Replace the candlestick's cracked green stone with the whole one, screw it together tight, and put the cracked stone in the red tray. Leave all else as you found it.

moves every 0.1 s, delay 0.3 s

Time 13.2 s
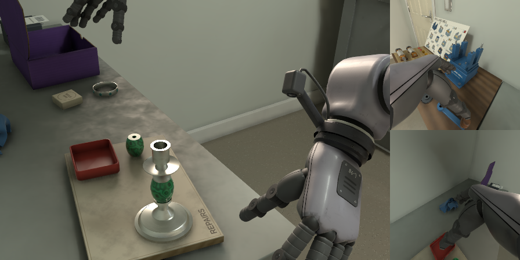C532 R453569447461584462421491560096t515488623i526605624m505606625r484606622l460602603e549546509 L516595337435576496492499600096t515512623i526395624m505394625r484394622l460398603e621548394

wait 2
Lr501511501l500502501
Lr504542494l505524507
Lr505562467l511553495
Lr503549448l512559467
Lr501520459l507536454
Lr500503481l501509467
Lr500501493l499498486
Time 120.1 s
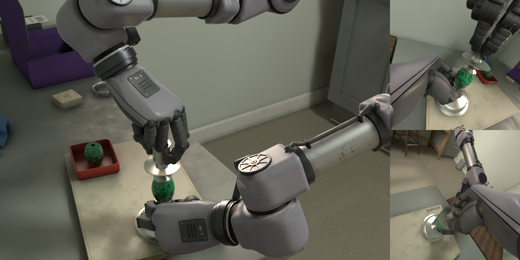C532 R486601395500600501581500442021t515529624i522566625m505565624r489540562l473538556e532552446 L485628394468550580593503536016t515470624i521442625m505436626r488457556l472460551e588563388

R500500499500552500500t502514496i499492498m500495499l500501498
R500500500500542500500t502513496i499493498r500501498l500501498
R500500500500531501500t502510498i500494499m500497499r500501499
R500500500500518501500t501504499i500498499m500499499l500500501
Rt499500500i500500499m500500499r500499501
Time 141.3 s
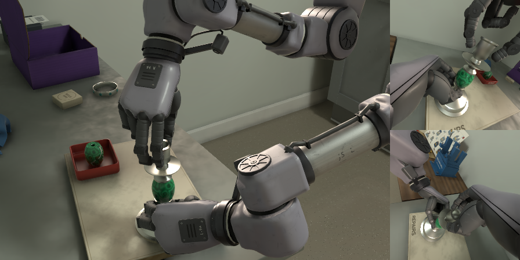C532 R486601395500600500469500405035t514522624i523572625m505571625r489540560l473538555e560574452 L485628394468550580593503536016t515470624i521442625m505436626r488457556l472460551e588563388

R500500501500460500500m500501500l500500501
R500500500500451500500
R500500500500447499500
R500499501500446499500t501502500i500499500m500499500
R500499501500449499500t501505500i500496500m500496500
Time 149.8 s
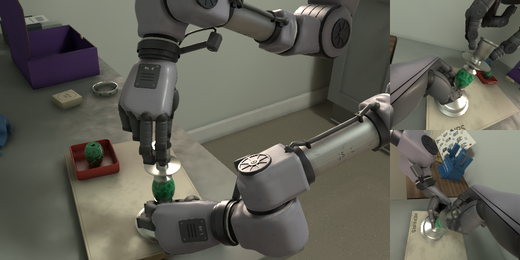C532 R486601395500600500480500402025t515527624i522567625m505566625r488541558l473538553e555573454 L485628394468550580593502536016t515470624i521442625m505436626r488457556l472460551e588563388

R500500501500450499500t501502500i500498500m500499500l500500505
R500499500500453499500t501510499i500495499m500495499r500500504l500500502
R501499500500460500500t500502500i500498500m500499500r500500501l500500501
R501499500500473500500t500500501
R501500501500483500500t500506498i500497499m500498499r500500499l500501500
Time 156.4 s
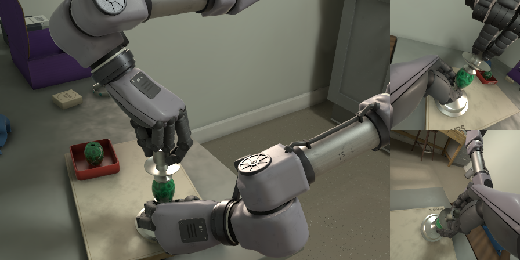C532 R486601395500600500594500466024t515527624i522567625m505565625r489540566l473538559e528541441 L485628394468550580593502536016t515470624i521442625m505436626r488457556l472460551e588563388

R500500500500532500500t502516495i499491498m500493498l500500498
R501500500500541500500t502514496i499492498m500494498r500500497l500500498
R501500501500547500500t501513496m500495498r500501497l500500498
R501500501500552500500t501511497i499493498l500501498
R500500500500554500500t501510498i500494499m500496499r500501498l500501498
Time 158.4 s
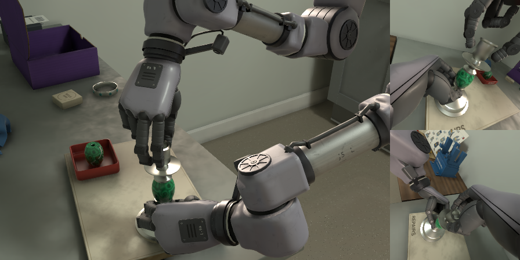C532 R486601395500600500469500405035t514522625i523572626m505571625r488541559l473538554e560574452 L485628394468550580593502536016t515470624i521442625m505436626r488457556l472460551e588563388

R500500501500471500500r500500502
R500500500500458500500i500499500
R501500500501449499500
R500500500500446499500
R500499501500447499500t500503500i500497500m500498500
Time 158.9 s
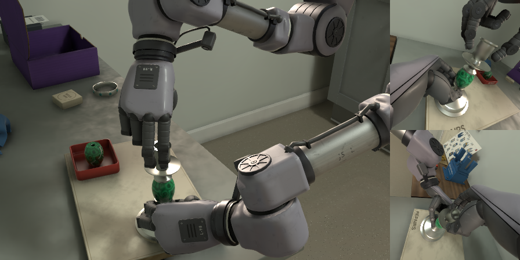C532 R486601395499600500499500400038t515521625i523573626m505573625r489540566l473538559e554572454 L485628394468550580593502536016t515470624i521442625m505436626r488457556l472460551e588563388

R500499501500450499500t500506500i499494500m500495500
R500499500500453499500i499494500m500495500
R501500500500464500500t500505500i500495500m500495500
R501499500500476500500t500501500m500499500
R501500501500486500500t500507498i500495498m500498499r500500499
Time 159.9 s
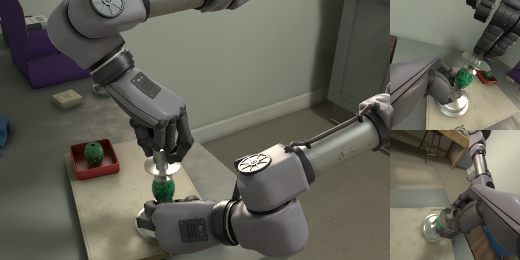C532 R486601395500600500596500471022t515528624i522566625m505566624r489540564l473538558e527538440 L485628394468550580593502536016t515470624i521442625m505436626r488457556l472460551e588563388

R501500500500547500500t502513497i499491498m500495499r500500497l500500498
R501500500500551500500t502515496i499490497m500494498l500501498
R501500500500554500500t502516495i499489497r500501497l500501498
R500500500499555500500t503517495m500494498l500501498
R500500500499547500500t503516495r500501498l500501498
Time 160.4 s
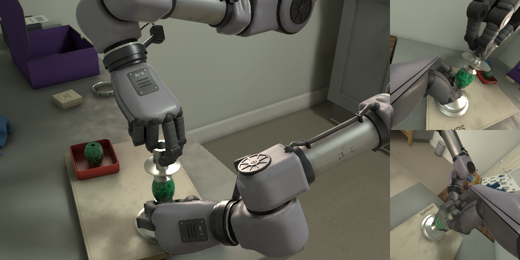C532 R486601395500600500562500422022t515529624i522566626m505565624r489540560l473538554e537560450 L485628394468550580593502536016t515470624i521442625m505436626r488457556l472460551e588563388

R500500500500535500500t503515496i499490497m500495498r500501499
R500500500501522501500t501507498i500495499m500497499
R500500500501511501500t499500500i500499500m500500499r500499501l500499501
R500500500500497500500i500501500m500501500r500499501
R500500500500482500500t500499500m500501500
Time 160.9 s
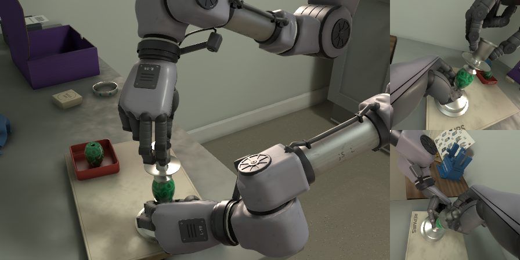C532 R486601395501600500475500403021t515529624i522565626m505564624r488542556l472540551e557573454 L485628394468550580593502536016t515470624i521442625m505436626r488457556l472460551e588563388

R500500500500466500500i500501500
R500500500500454500500t500499500i500501500m500502500
R500500501500448500500t500496500i500505500m500505501
R500500501500445500500t500494500i501506500m500506501r500499504l500499504
R500500500500447499500t501500500i500496500m500497501r500499509l500499507
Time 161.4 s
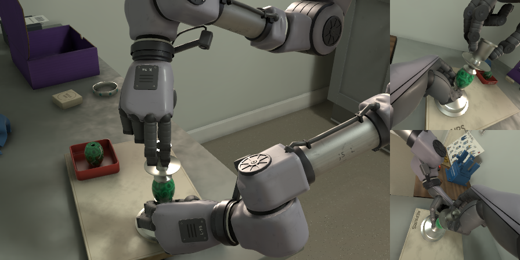C532 R486601395500600500496500400025t515526624i522567626m505565624r488541557l473539552e553572454 L485628394468550580593503536016t515470624i521442625m505436626r488457556l472460551e588563388

R501499500500451499500t501506499i500495499m500498500
R501499500500456499500t501514498i499492499m500495499r500501502l500500502
R501499500500468500500t500502500i500499500m500498500r500500501l500500501
R501499501500479500500t499500500i500498500m500499500
R501500500501488500500t500508498i499493498m500496498r500500499l500500499
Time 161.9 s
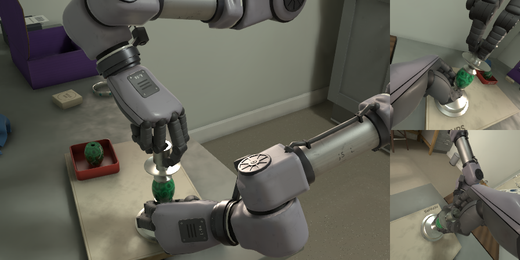C532 R486601395500600500579500439028t515525624i522567626m505567625r489540565l473538558e533553447 L485628394468550580593503536016t515471624i521442625m505436626r488457556l472460551e588563388

R500500500501497500500t501517495i499491497m500493497r500500497l500500497
R500500500500510500500t500513497i499493498m500495498
R501500500500522500500t500513497i499492498m500494498r500500497l500500498
R501500500500534500500r500500497l500500498
R500500500500543500500m500493498l500500498
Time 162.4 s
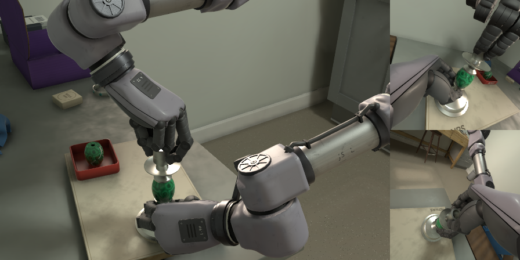C532 R486601395500600500595500468022t516529624i522565625m505565624r489540563l473538557e527538440 L485628394468550580593503536016t515470624i521442625m505436626r488457556l472460551e588563388

R500500500499549500500m500494498r500501497l500500498
R500500500499552500500t502513496l500501498
R500500500500554500500t502514496i499492498m500493498r500501497l500501498
R500500500500553500500
R500500500500544500500
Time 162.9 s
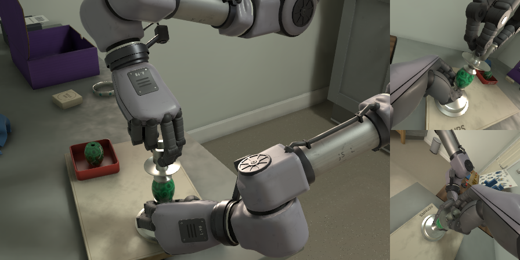C532 R486601395500600500549500413021t515529624i522565625m505565625r488541559l473538554e538561451 L485628394468550580593503536016t515470623i521442625m505436626r488457556l472460551e588563388

R500500500500531501500t502511497i499494498m500495498r500501499l500501499
R500500500500518501500t501504499i500497499m500498499
R500500500500509500500t499500500i500501500m500501500r500500501l500500501
Rr500499501l500499501
Rt500500499i500501500m500501500
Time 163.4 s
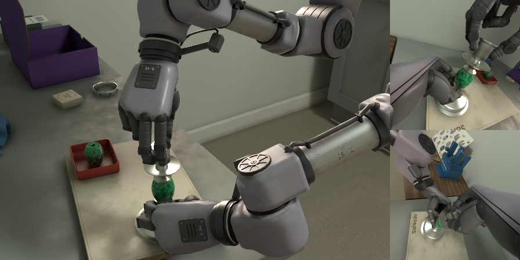C532 R486601395500600500477500403021t515529624i522565625m505565625r488542557l473539552e558573453 L485628394468550580593503536016t515470623i521442625m505436626r488457556l472460551e588563388

Rt500500499i500501500m500501500
Rt500498500i500502500m500503500
Rt500494500i501506500m500506500r500500502l500500501
Rt500493501r500499505l500499504
Rt500496500m500504500r500499506l500499505
Rt500499500r500499505l500499504
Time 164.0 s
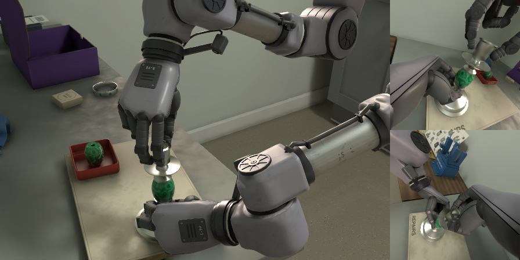C532 R486601395500600500469500405028t515525624i522568625m505568625r488541557l473539553e560574452 L485628394468550580593503536016t515470623i521442625m505436626r488457556l472460551e588563388

R501501501500495500500r500500504l500500503
R501500501500489500500
R501500501500482500500
R500500500500477500500
R500500500500475500500
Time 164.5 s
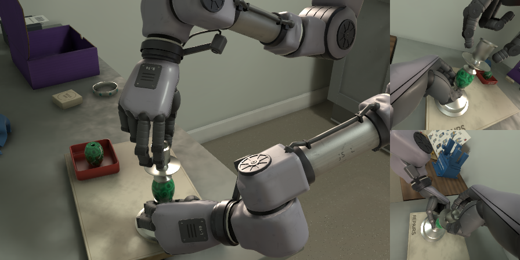C532 R486601395500600500474500403038t515520624i523573625m505573625r489540565l473537559e559574453 L485628394468550580593503536016t515470623i521442625m505436626r488457556l472460551e588563388

R500500500500475500500i500499500
R501501501500474500500t500504500i500495500m500496500
R500500501500475499500
R501500500500480499500t500504500i500495500m500496500
R500500500500487500500t500503500i500495500m500496500
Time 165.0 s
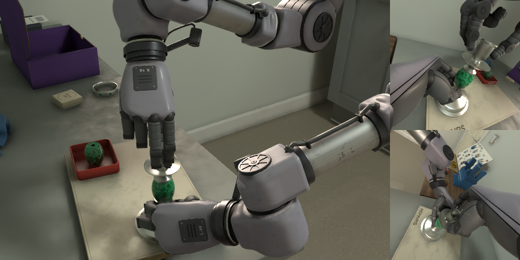C532 R486601395500600500517500402037t515521624i523572625m505573625r489540566l473538559e549570454 L485628394468550580593503536016t515470623i521442625m505436626r488457556l472460551e588563388

R501501501500493500500t500503500m500496500
R501500501500496500500t500503500i500499500m500497500
R501500501500503500500t500503500m500498500
R501501500500512500500t500506499i500494499m500497499
R501501500500522499500t501515496i499489497m500493497r500500497l500500498
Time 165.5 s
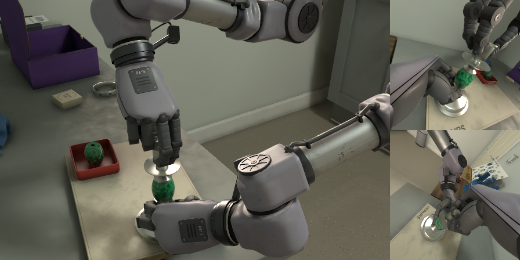C532 R486601395500600500544500410025t515526624i522566626m505566625r489540566l473538559e542565453 L485628394468550580593503536016t515470623i521442625m505436626r488457556l472460551e588563388

R501501501500530500500t503521493i499487496m500490496
R501501501500534500500t503518495i499490497m500493497r500500497l500500497
R501500500500534500500t503511497i499492497m500496498r500500497
R501500500500528500500i499492498l500500498
R501500500500521500500t503510497i499493498r500500498l500500498
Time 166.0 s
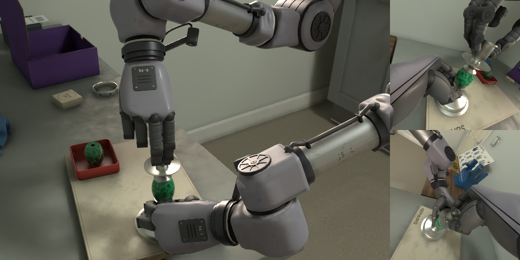C532 R486601395500600500509500400021t514529624i522565626m505564624r489540563l473538557e548569454 L485628394468550580593503536016t515470623i521442625m505436626r488457556l472460551e588563388

R500500500500512501500t501504499i500497499m500498499r500500501l500500499
R500500500500506501500t500501500i500501500m500499500l500500501
R501500500500496500500t501500500m500501500
R501500500501485500500t501500500i500501500
R500501501501476500500i500501500m500502500
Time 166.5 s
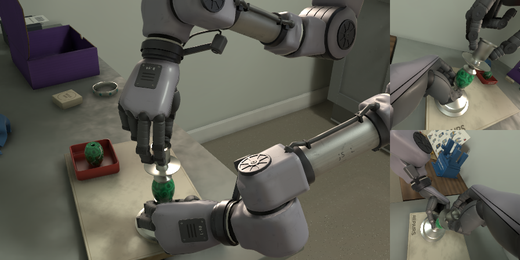C532 R486601395500600499470499404022t513527624i522565625m505564624r489540561l473538555e559574453 L485628394468550580593503536016t515470623i521442625m505436626r488457556l472460551e588563388

R501501501500470500500t500498500i500502500m500503500
R501500501500465499500t500494500i501507500m500506501r500500501l500500501
R500500500500464499500t501500500i500499500m500501501r500500504l500500504
R500500500500465500500t501505501i500495500m500496501
R501500500499465500500t501505500m500495500r500500503l500500502
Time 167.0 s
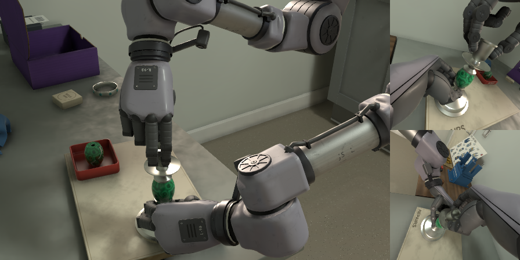C532 R486601395500600500508500400027t514525624i522568626m505567624r489540562l473538556e552571454 L485628394468550580593503536016t515470623i521442625m505436626r488457556l472460551e588563388

R500499501500473499500i500498500m500498500
R500500501500483499500t501511497i500494498m500496498r500500499l500500498
R501500500500491500500t501518495i499490497m500492497r500500497
R501500500500495500500t501517495i499490497m500492497l500500497
R501500500500502500500t501517495i499489497m500492497r500500497
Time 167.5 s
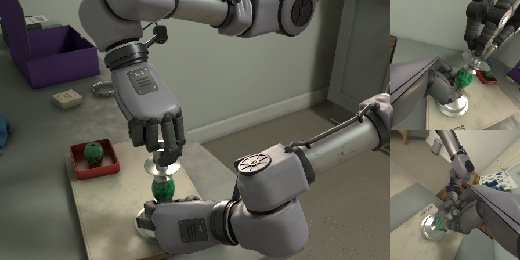C532 R486601395500600500561500421024t515527624i522567626m505566625r489540566l473538559e538561451 L485628394468550580593503536016t515470623i521442625m505436626r488457556l472460551e588563388

R501501500500510500500t501515495i499490497m500493497r500500497l500500498
R501501500500519500500t501514496i499491498m500494498r500500497l500500498
R501501500500525500500t501512497i499492498m500495498r500500497l500500498
R500501500500528500500r500501497l500501498
R500501500500529500500t503511497i500494498m500496498r500501497l500501498
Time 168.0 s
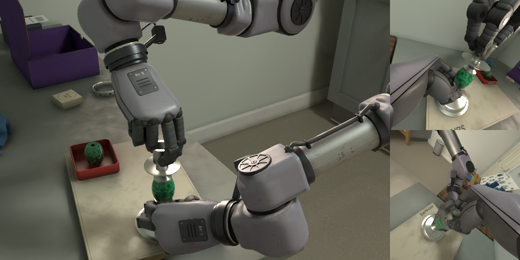C532 R486601395500600500558500418021t514529624i522565625m505564625r489540561l473538556e538560451 L485628394468550580593503536016t515470623i521442625m505436626r488457556l472460551e588563388

R500501501500528500500t503510498m500496499l500501498
R500501501500526500500t503509498i500495499m500497499r500501498l500501498
R500501500500525500500m500496499
R500501500500523500500t504509498r500501499l500501499
R500501500500522500500
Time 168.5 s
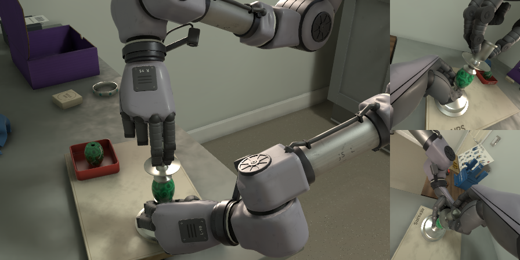C532 R486601395500600500510500401021t513529624i522565625m505565625r488541557l473539552e548570454 L485628394468550580593503536016t515470623i521442625m505436626r488457556l472460551e588563388

R501501500500520500500t504508498m500497499r500501500
R502501500500513500500t504507499i500495499m500499500
Rt505506499
R502501500t505505499i500496499m500501500r500499501l500500501
Rt505504499r500499502
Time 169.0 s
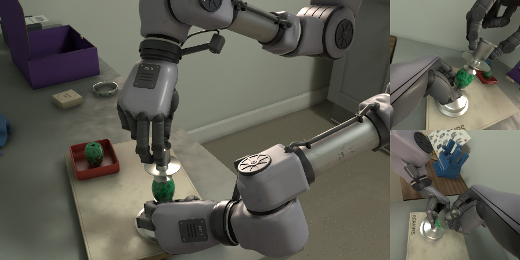C532 R485601395500600499473500404021t513529624i522565626m505563625r488543556l472540551e559573453 L485628394468550580593503536016t515470623i521442625m505436626r488457556l472460551e588563388

Rt504503500i500497499l500499502 Lt503478493i499515494m500508498
Rt501502500i500499500r500501500l500499500 Lt501491498i500507498m500504499
Rt498501500i500501500r500501498l500500499 Lt500501500i500500499m500499500
Rt498500499 Li500499500
Ri500501500m500501500r500500499 Lm500499500
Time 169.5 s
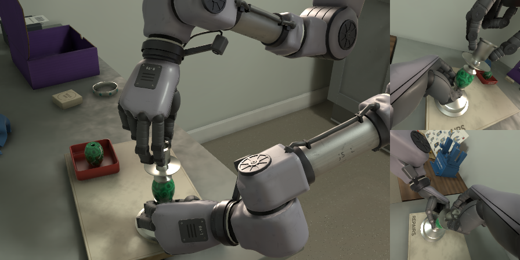C532 R486601395500600499469500405023t515527624i522566626m505564625r488542558l472539553e560574453 L485628394468550580593503536016t515470624i521442625m505436626r488457556l472460551e588563388

Rt499499500i500501500 Lt500501500i500499500m500498501
Rt499498500i500503500m500503500 Lt500502500i500499500m500497501
Rt500494500i501506500m500507500r500499502l500500501 Lt500506500i501493499m500492500r500501502l500501502
Rt501492500i501508500m500509500r500498506l500499504 Lt500509501i501486500m500489500r500501505l500501504
Rt502491500i501509499m500510500r500497507l501498505 Lt500510500i501486500m500486499r500503506l500501504
Rr500498506l500498505 Lt500506500m500489499r500502506l500501505
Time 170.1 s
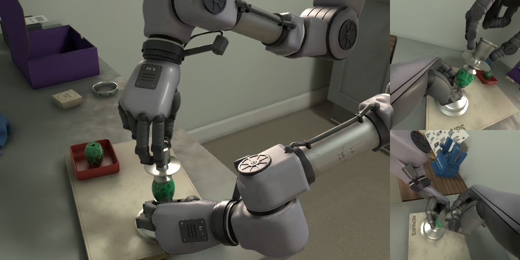C532 R486601395500600500469500405028t513525624i522569626m505567625r488543556l472540551e560574453 L485628394468550580593502536022t515474624i522438625m505434626r488457556l472460551e588563388

Ri500503500r500500504l500499504 Lt500502500m500495499r500501505l500501504
R500499500r500500503 Lm500502500l500501504
R500490500 L502495494500501500500m500505500
R500478500i500499500l500500501 L505489488m500504501r500500501
R499474503500500499500 L506485484500502500500
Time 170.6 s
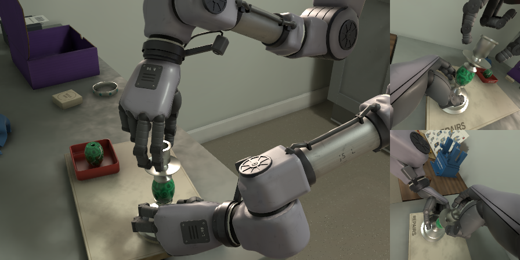C532 R486601395500600500469500405048t515515624i523579625m505578625r489540565l473537558e560574453 L486629394468550580593502536047t515484624i523424625m505419624r489460565l473462558e588563388

R499476508499501496500 L506484484
R497481515497502492500 L505479484
R496486522496503488500 L506474486501502500500
R495489528495503485500 L506471486
R494490530494503484500 L506470485500502500500
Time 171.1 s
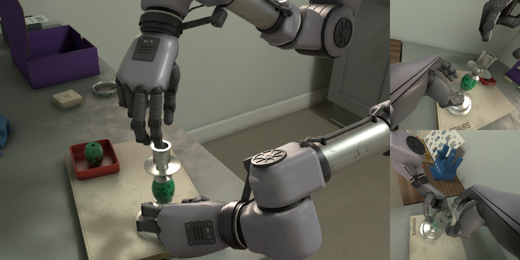C532 R486590397504600498468499405048t515515624i523578625m505578625r489540566l473537559e557572452 L489622387470551581594502534045t515483624i523423625m505423625r489460566l473462560e592567388

R494491531493503483500 L506471486
R495492530493503483500 L505475489
R495492530494503484500 L503484493
R495493527495503485500 L501494497
R497495518496503490500
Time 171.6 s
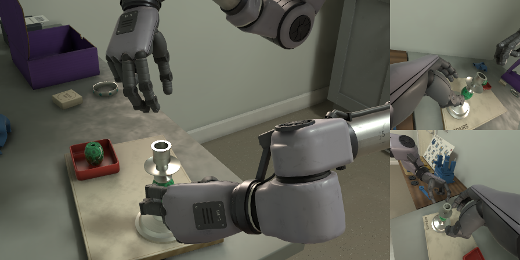C532 R484584412530594487463499407048t515515624i523578625m505578625r489540566l473537559e543574471 L492607379472551582595501531045t515483624i523423625m505423625r489460566l473462560e597571389

R499498507
hold
hold
hold
hold
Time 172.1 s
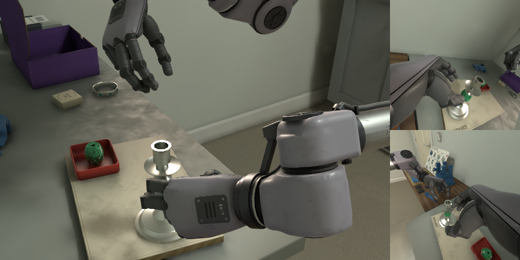C532 R483581421545587479459500409048t515515624i523578625m505578625r489540566l473537559e536572489 L492604378472550582595501531045t515483624i523423625m505423625r489460566l473462560e597571388

hold
hold
hold
hold
hold
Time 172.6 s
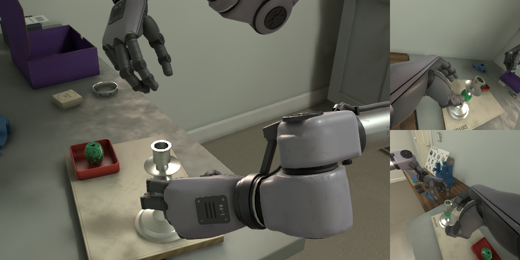C532 R483581421545587479459500409048t515515624i523578625m505578625r489540566l473537559e536572489 L492604378472550582595501531045t515483624i523423625m505423625r489460566l473462560e597571388

hold
hold
hold
hold
hold
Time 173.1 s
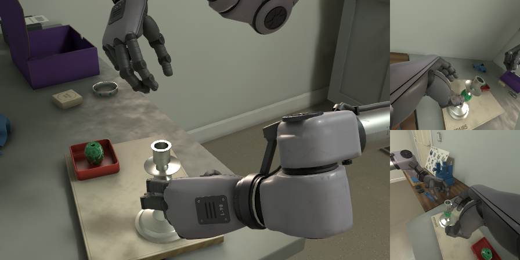C532 R483581421545587479459500409048t515515624i523578625m505578625r489540566l473537559e536572489 L492604378472550582595501531045t515483624i523423625m505423625r489460566l473462560e597571388

done
